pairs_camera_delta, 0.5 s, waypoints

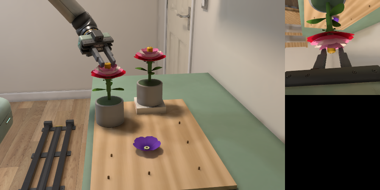R -116 -109 992, 47 72 -51, 84 -20 50, 29. Base. Camera 1275, 0 -93 -37

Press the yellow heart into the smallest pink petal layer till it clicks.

position x=-11 y=-56 z=-5 rotation rx=+0.0 ry=-0.1 rz=-0.1 grip=+57 | base forward=+0 left=+0 turn_left=+0.0
